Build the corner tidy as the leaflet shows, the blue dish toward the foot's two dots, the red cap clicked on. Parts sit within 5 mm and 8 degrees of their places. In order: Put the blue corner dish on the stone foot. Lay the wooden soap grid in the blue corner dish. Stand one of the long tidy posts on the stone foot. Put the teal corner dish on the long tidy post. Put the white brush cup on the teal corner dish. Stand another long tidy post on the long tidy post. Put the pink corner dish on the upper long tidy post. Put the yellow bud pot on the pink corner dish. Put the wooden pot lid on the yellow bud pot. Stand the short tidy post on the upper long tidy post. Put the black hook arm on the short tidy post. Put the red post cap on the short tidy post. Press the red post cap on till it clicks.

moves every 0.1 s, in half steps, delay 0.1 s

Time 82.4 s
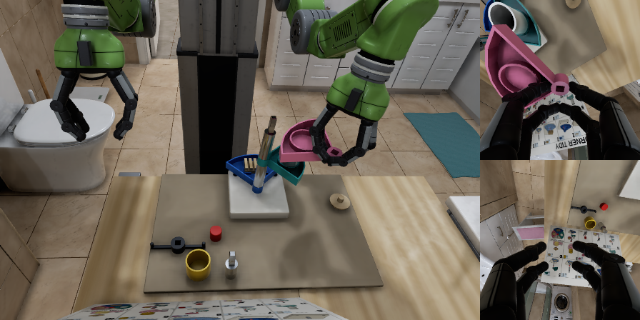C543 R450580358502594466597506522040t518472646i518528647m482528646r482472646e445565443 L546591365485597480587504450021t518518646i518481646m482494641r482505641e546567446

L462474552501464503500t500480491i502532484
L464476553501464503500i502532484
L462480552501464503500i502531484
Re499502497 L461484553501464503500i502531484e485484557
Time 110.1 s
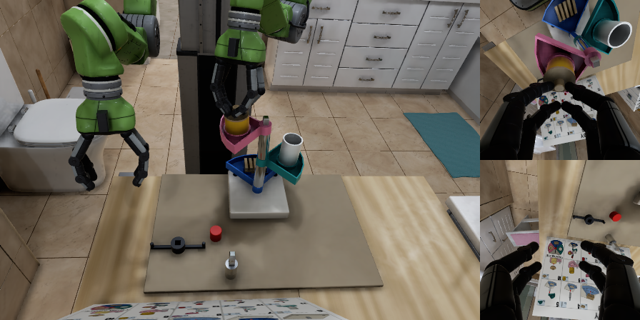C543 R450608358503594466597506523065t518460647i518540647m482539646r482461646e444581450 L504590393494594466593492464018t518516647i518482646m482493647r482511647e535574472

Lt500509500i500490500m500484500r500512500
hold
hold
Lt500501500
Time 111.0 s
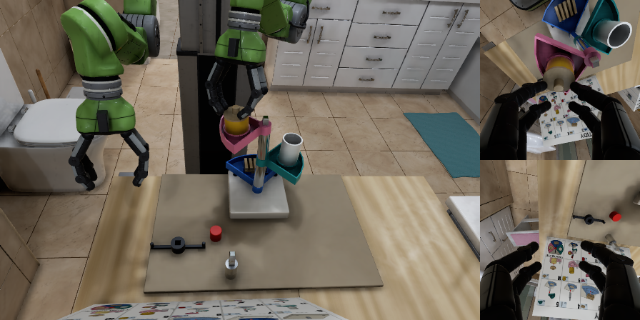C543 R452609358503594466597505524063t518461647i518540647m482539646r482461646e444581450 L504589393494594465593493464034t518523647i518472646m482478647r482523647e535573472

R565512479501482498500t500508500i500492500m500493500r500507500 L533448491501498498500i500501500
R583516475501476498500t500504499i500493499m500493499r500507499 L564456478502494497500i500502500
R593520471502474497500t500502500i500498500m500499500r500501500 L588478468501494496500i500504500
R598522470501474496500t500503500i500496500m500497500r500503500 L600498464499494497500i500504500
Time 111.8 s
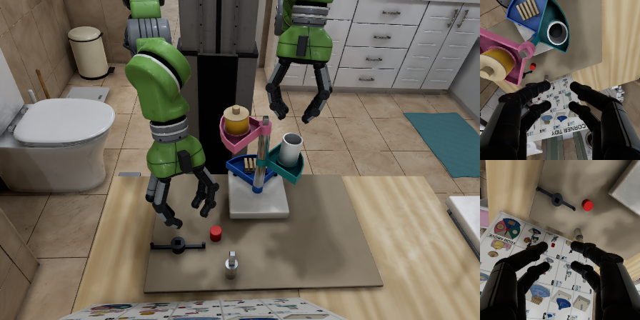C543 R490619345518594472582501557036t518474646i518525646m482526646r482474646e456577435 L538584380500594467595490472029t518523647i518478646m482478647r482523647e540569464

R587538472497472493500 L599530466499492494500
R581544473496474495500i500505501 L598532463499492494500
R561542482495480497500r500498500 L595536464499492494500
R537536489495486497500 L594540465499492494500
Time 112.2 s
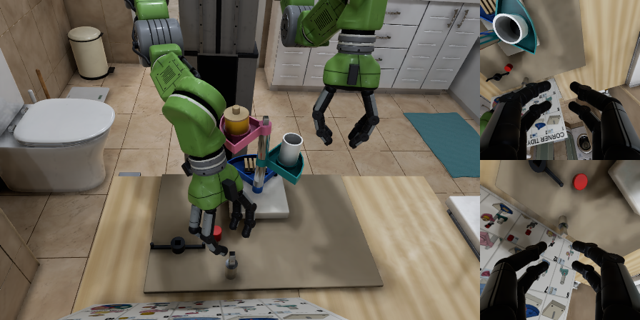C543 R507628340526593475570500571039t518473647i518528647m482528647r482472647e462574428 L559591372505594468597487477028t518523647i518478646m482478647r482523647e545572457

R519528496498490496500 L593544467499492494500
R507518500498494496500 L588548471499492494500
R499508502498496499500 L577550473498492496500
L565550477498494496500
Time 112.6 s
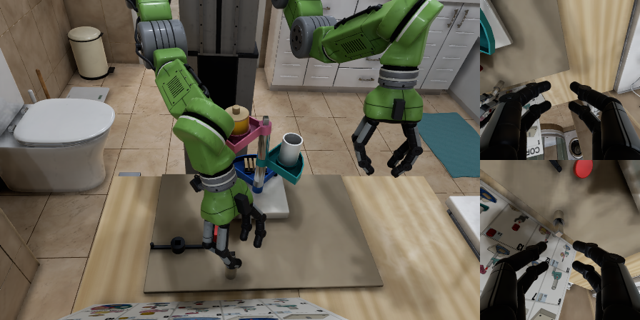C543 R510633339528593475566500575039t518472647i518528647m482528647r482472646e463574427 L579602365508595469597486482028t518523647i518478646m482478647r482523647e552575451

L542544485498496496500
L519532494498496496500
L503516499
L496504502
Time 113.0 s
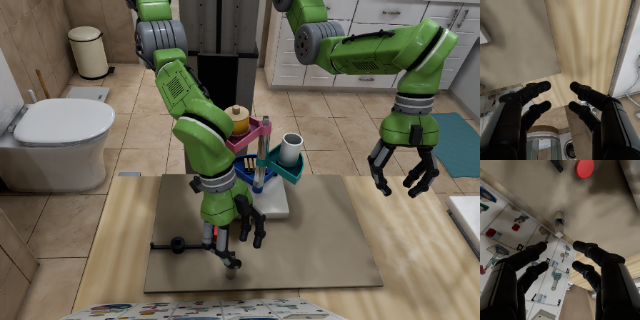C543 R510633339528593475566500575039t518472647i518528647m482528647r482472646e463574427 L585609362511594468598484485028t518523647i518478646m482478647r482523647e553578450

hold
hold
hold
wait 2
L496496502
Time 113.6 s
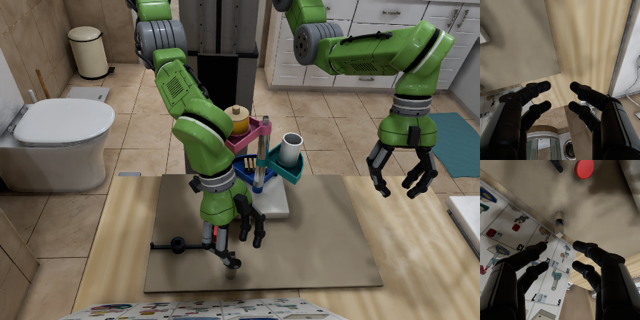C543 R510633339528593475566500575039t518472647i518528647m482528647r482472646e463574427 L585609362511594468597484485028t518523647i518478646m482478647r482523647e553578450

hold
hold
hold
R498516503
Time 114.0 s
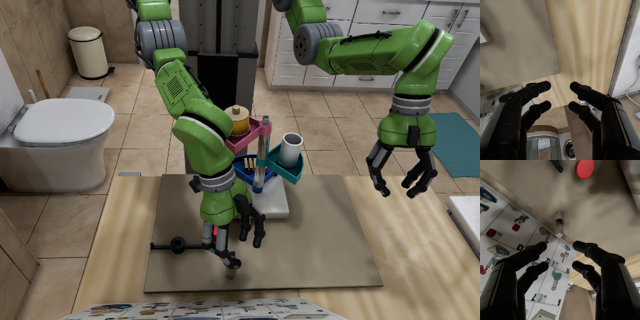C543 R510633339528593475566500575039t518472647i518528647m482528647r482472646e463574427 L584609362511594468597483485028t518523647i518478646m482478647r482523647e553578450

R498534503500502500500
R499552502
R499564502
R498558503
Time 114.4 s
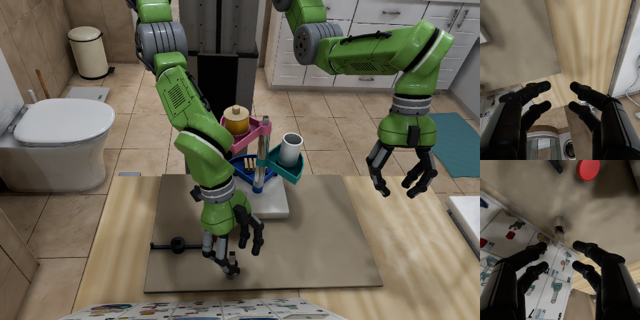C543 R510644339528593475567500575040t518472647i518528647m482528647r482472646e463575426 L585609362511594468597483485028t518523647i518478646m482478647r482523647e553578450

R498544503
R498528503
R498518503
hold
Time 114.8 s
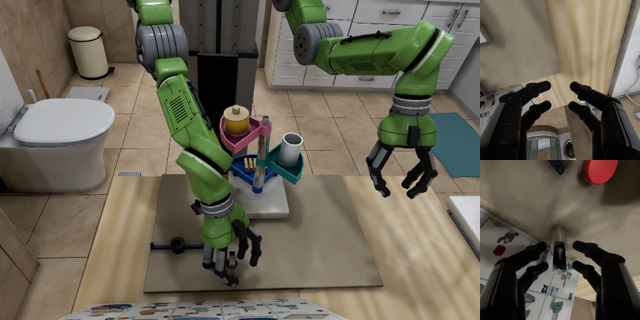C543 R510651339528593475567500575040t518472647i518528647m482528647r482472646e464576425 L585609362511594468597483485028t518523647i518478646m482478647r482523647e553578450

hold
hold
Rt500506500i500494500m500494500r500505500
Rt500512500i500489500m500489500r500511500
Rt500512500i500488500m500488500r500512500
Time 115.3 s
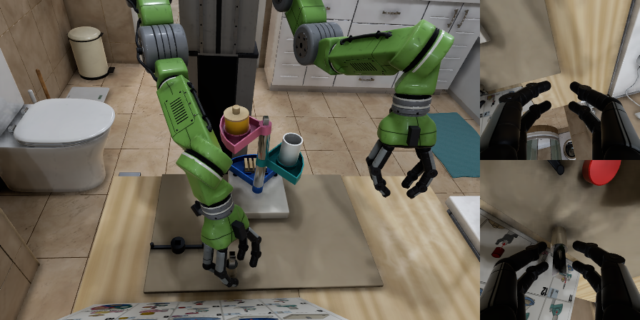C543 R510651339528593475567500575030t518477647i518524647m482524647r482476647e464576425 L585609362511594468597483485028t518523647i518478646m482478647r482523647e553578450

Rt500506500i500495500m500494500r500510500
Rt500500499i500500499m500494500r500505500
Rt500506497i500492497m500495498r500504498
Rt500513495i500482494m500486494r500512495
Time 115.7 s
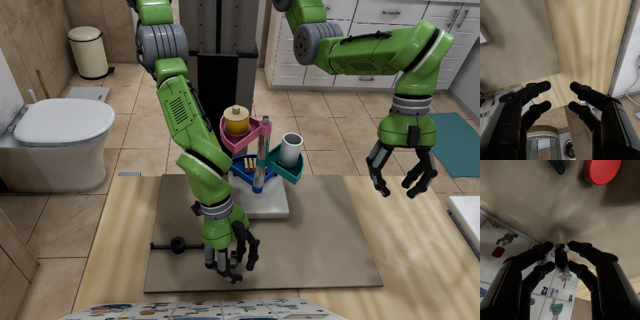C543 R510651339528593475567500575023t518481647i518520647m482515647r482485646e464576425 L585609362511594468597483485028t518523647i518478646m482478647r482523647e553578450

Rt500519493i500474490m500479490r500520490
R499488502t500519492i500474489m500481491r500518491
R499472502t500519492i500473488
R498450506r500512494
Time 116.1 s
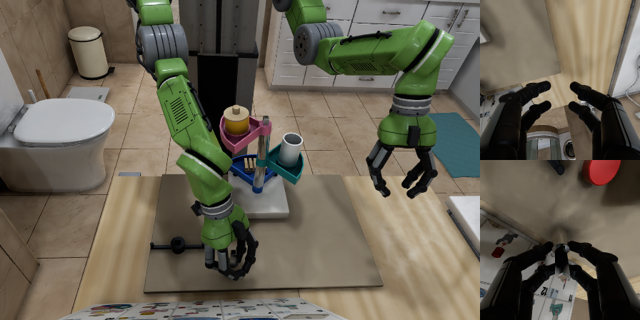C543 R510649339528593475567500574020t518484646i518519647m482505642r482494642e463576425 L585609362511594468597484485028t518523647i518478646m482478647r482523647e553578450

R500430514m500489494
R505418525501500498500
R509408536
R511406547501500498500
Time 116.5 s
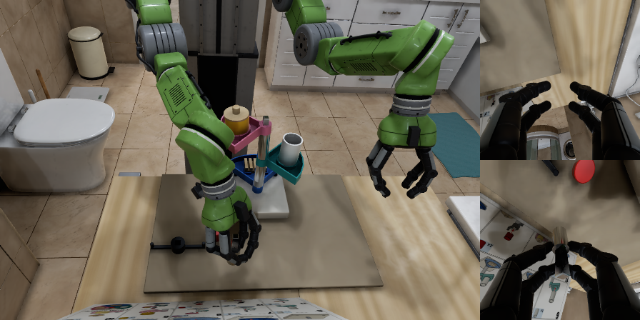C543 R511635342529592475567499574020t518484646i518519647m482505642r482494642e462577431 L585609362511594468597484485028t518523647i518478646m482478647r482523647e553578450

R514406553
R515410556501500498500
R515412559
R517416563
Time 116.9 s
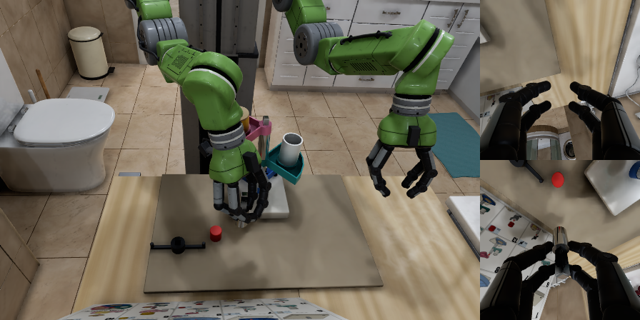C543 R514613355530592474567499574020t518484646i518519647m482505642r482494642e462576438 L585609362511594468598484485028t518523647i518478646m482478647r482523647e553578450

R518418566501500498500
R518420569
R520420570
R521422572504500498500
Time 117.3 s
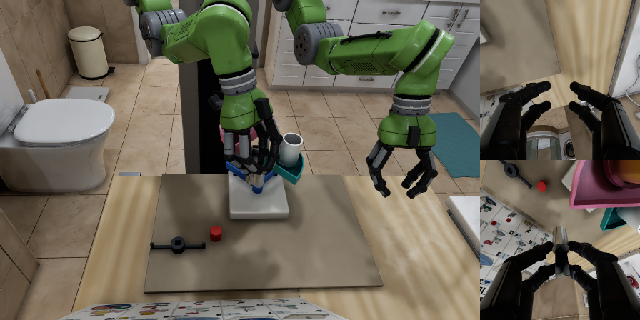C543 R518596369531591473568499574020t518484646i518519647m482505642r482494642e463573445 L585609362511594468597484485028t518523647i518478646m482478647r482523647e553578450

R523426576
R522434578
R522444578
R518462569501500498500
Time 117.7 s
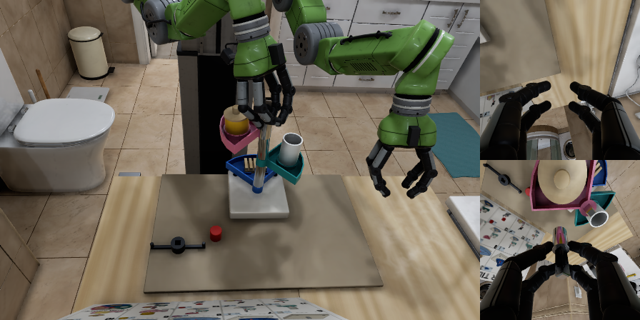C543 R523582385531591474568498574020t518484646i518519647m482505642r482494642e464568452 L585609362511594468597484485028t518523647i518478646m482478647r482523647e553578450

R514486551
R507504532
R503512514
R499510504
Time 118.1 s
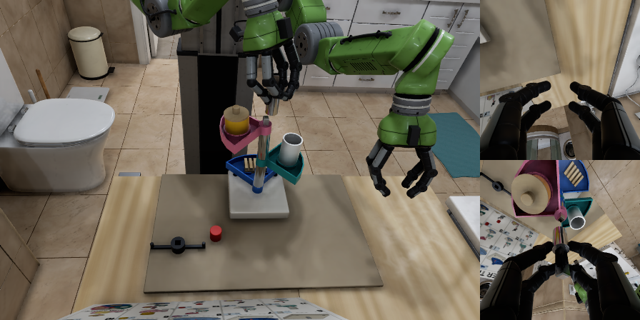C543 R526581393532591474568497573020t518484646i518519647m482505642r482494642e463568456 L585609362511594468597484485028t518523647i518478646m482478647r482523647e553578450

R498506503
hold
hold
hold
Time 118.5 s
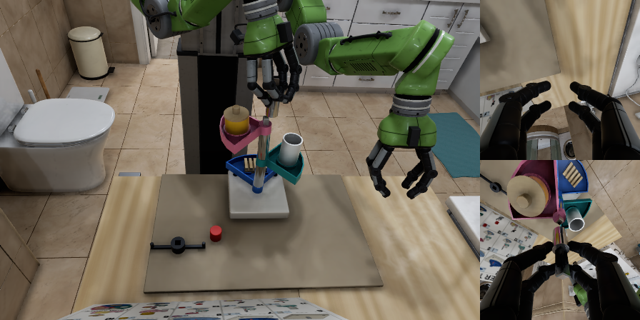C543 R526582393532591474568497573020t518484646i518519647m482505642r482494642e463569456 L585609362511594468597484485028t518523647i518478646m482478647r482523647e553578450

R489502509504496498500
R481508514505494496500
R483510510504496498500 L497498501
R490508508503496499500
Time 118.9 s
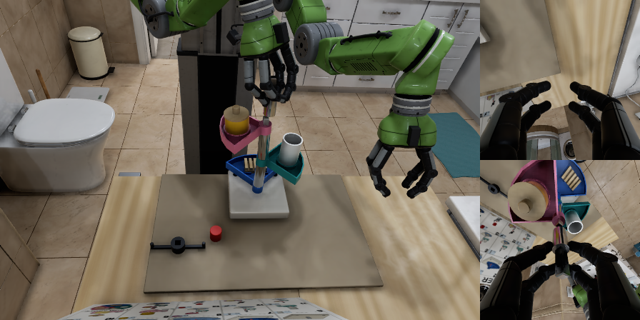C543 R524583394534591477566494575020t518484646i518519647m482505642r482494642e460570457 L585609362511594468598484485028t518523647i518478646m482478647r482523647e553578450

R495508504501498498500
R498508503
R498508503
R499510504
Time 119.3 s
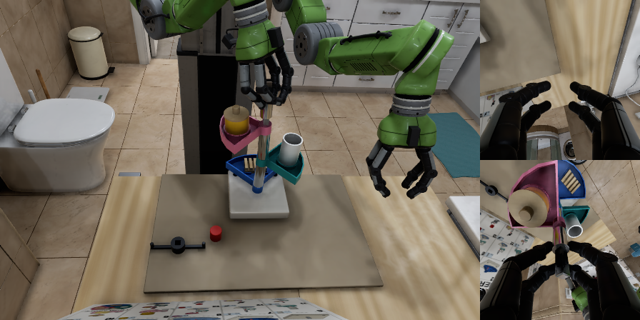C543 R523586395535591479565493576020t518484646i518519647m482505642r482494642e460571458 L585609362511594468597484485028t518523647i518478646m482478647r482523647e553578450

R499514502
R499516502
R499514502
R498514503
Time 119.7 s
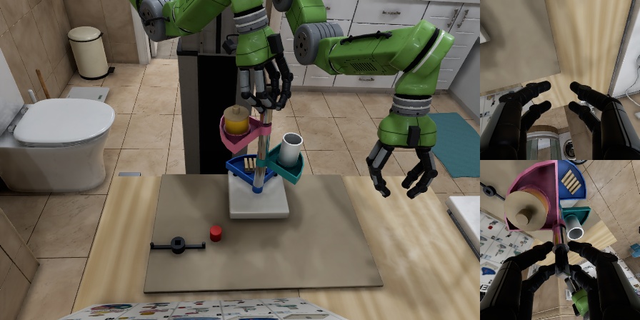C543 R523589395535591479565493576020t518484646i518519647m482505642r482494642e459573458 L585609362511594468597483485028t518523647i518478646m482478647r482523647e553578450

hold
hold
R499500502
hold
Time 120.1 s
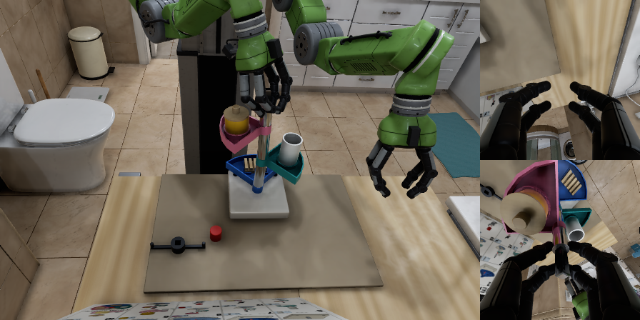C543 R523590395535591479565493576020t518484646i518519647m482505642r482494642e459573459 L585609362511594468597483485028t518523647i518478646m482478647r482523647e553578450

hold
hold
Rt500514495i500479492m500491496r500509496
Rt500505499i500493498m500497499r500503499
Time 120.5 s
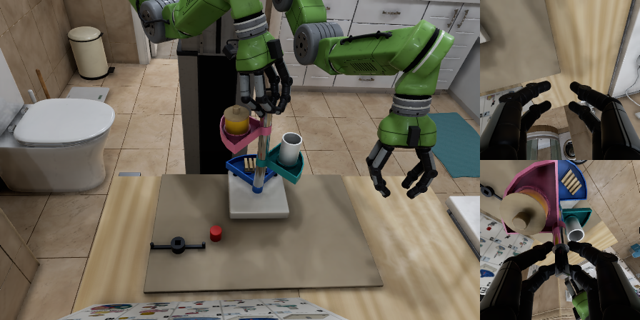C543 R523590395535591479565493576020t518484647i518519647m482505642r482494642e459573459 L585609362511594468597483485028t518523647i518478646m482478647r482523647e553578450

Rt500499500i500501500m500501500r500499500
Rm500501500r500499500
Rt500498500i500502500m500502500r500498500
Rt500498500i500502500m500502500r500498500
Rt500494500i500505500m500508501r500492501
Rt500491500i500508500m500516503r500485503
Rt500493500i500506500m500516503r500485503
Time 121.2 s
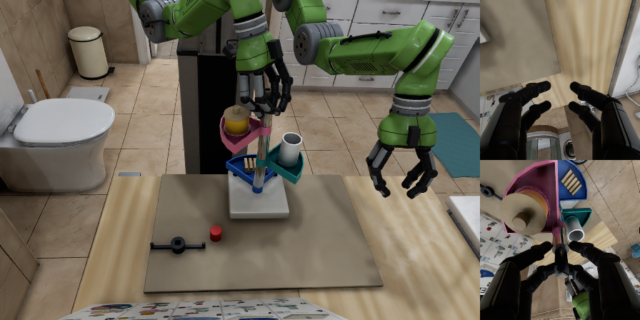C543 R523590395535591479565493576030t518478647i518524647m482511643r482488643e459573459 L585609362511594468597483485028t518523647i518478646m482478647r482523647e553578450

Ri500502500m500513503r500488503
hold
Rm500504501r500496501
hold
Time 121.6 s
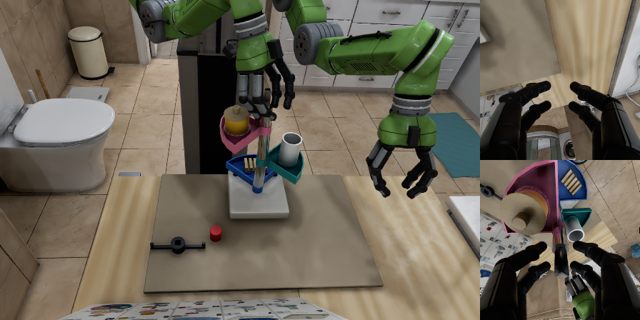C543 R523590395535591479565493576039t518472647i518528647m482526646r482474647e459573459 L585609362511594468597483485028t518523647i518478646m482478647r482523647e553578450

hold
R498476503t500497500i500503500m500504500r500496500
R498452503
R499428502
R494414498502504501500e523458470 Le501498498
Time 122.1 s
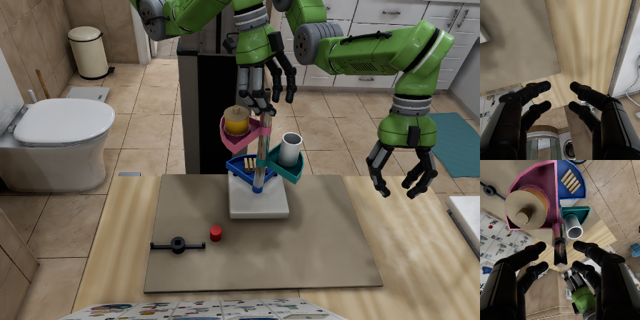C543 R523584395535591478565493576044t518470647i518530647m482529647r482471647e461568457 L585609362511594468597483485028t518523647i518478646m482478647r482523647e553578450

R475420483505516503500
R456440462508528506500
R439486451511534505500
R431526445508536506500
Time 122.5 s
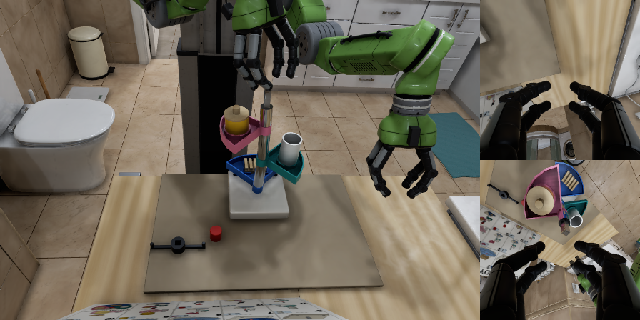C543 R517569389529593478575492565045t518470647i518530647m482530646r482470647e462559451 L585609362511594468597484485028t518523647i518478646m482478647r482523647e553578450

R429552444507536505500
R434560447505536506500
R439566451504536505500
R442570453504538505500
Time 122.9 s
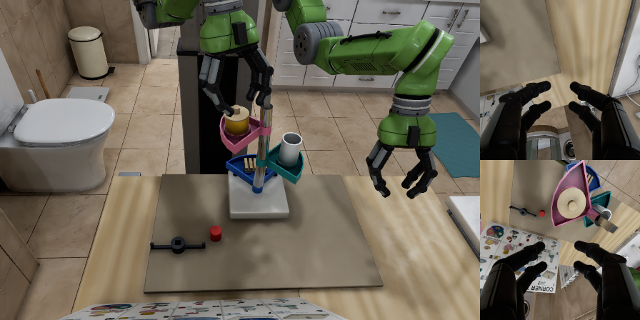C543 R503581377520595477590492542045t518470647i518531647m482530646r482470647e458564448 L584609362511594468597483485028t518523647i518478646m482478647r482523647e553578450

R445574457503538507500
R446578458501536506500
R450582460499536504500
R451584462499536504500
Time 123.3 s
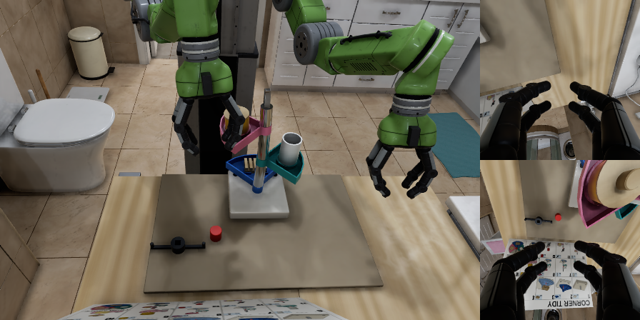C543 R491598367510597476599494516045t518470647i518531647m482530646r482470647e456570446 L585609362511594468597483485028t518523647i518478646m482478647r482523647e553578450

R455584464497536505500
R458588466497538505500
R463592469497536505500
R466594472495536504500
